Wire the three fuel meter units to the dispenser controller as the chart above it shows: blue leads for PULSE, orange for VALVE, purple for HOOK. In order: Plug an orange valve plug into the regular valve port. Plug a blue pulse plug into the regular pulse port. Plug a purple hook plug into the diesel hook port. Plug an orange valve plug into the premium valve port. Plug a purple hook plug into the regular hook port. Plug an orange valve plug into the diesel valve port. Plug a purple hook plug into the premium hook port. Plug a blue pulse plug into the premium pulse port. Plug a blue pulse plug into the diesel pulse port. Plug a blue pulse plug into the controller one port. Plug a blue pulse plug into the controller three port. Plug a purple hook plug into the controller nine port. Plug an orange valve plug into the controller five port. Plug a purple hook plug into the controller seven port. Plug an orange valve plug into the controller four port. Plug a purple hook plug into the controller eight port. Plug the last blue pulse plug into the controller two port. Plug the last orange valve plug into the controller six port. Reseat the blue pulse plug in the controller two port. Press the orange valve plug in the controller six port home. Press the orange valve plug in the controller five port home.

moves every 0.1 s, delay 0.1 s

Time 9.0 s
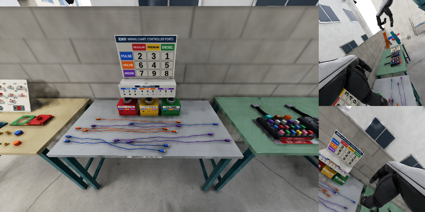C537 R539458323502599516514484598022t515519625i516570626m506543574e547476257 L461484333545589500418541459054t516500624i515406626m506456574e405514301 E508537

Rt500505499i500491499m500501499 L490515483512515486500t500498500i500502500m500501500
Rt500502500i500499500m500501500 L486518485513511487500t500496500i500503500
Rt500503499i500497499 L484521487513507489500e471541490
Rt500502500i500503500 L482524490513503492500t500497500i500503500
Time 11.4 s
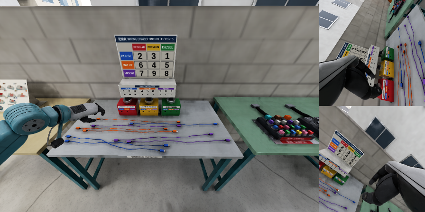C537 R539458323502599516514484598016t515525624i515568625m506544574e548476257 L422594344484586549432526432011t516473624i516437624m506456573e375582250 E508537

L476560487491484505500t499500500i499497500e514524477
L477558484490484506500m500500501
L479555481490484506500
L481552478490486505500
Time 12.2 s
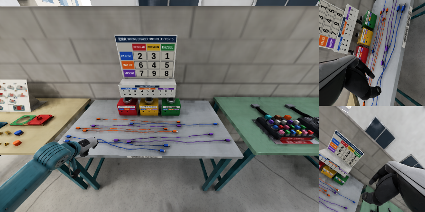C537 R539458323502599516514484598016t515525624i515568625m506544574e548476257 L407631328461591518459500409015t515475624i515432625m506456574e385596234 E508537

hold
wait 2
R499501501
R498503504500499501500
R495505508499498503500e505503505
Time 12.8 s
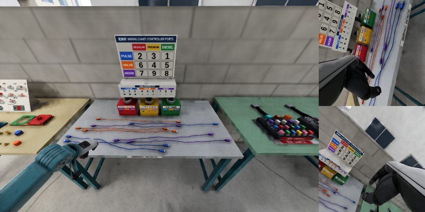C537 R539458324502599516514484598016t515525624i515568625m506544574e548476258 L407631328461590518459500409015t515475624i515432625m506456574e385596234 E508537

R492508512499497505500
R489511516499496507500
R485514519498495509500e509507513
R482516521498494511500e510509515
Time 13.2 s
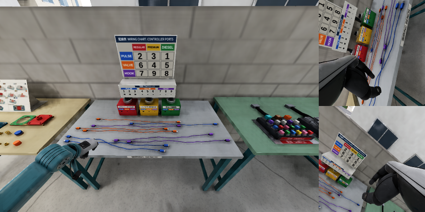C537 R535462329493599514510486599016t515525624i515568625m506544574e551478262 L407631328461590518459500409015t515475624i515432625m506456574e385596234 E508537

R479518522497493514500
R476520522496493517500
R475521521494493519500
R473522520493493522500
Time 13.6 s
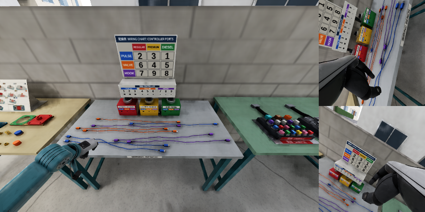C537 R524470338471596508502493600016t515525624i515568625m506544574e556484271 L407631328461591518459500409015t515475624i515432625m506456574e385596234 E508537

R471521518491493524500
R472519514489493527500
R473516510487493530500
R477513506485494532500
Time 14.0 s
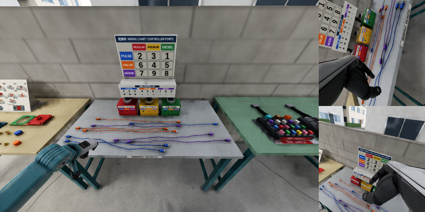C537 R509479344435575487490508599016t515525624i515568625m506544574e564494281 L407631328461591518459500409015t515475624i515432625m506456574e385596234 E508537

R483509504482494534500
R489505501479494535500
R497501498476495536500
R506497496473495537500
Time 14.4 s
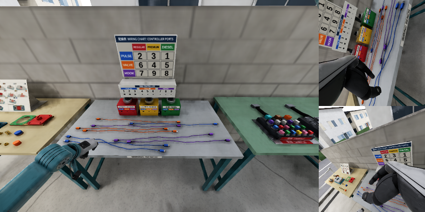C537 R503480344412535468476526594016t515525624i515568625m506544574e574511290 L407631328461591518459500409015t515475624i515432625m506456574e385596234 E508537

R517494496471494538500 L500500500
R528493497469493538500
R538494497467492537500
R548496496466491536500
